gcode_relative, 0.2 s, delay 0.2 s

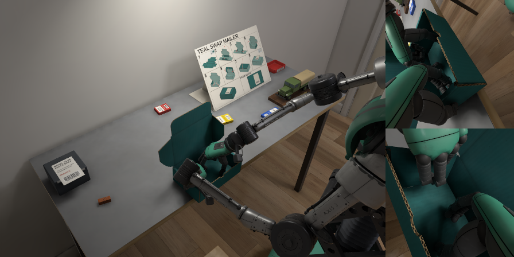R 493 141 17, 0 0 -100, 91 41 0, 46, tips 17 17 124, 23 78 125, 6 77 125, -10 40 66, -21 39 59. L 515 272 38, 44 7 -89, 10 99 13, 21, tips 15 -39 123, 23 -75 125, 6 -73 124, -10 -41 64, -21 -39 58. Base. Camera 85 839 919, 44 -61 -65, -81 -59 0

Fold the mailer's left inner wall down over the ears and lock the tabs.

T1 G91 G1 X0.0 Y0.0 Z0.0 A0.0 B0.0 C0.0 S47.4
T2 G91 G1 X0.0 Y0.3 Z0.2 A-0.7 B0.1 C-0.2 S0.0
T2 M100 (thumb) 0.4 -1.4 -0.1
T2 M100 (index) 0.5 1.5 -0.1
T2 M100 (middle) 0.3 1.0 -0.3
T2 M100 (ring) 0.0 0.0 -1.4
T2 M100 (little) -0.2 -0.1 -1.1
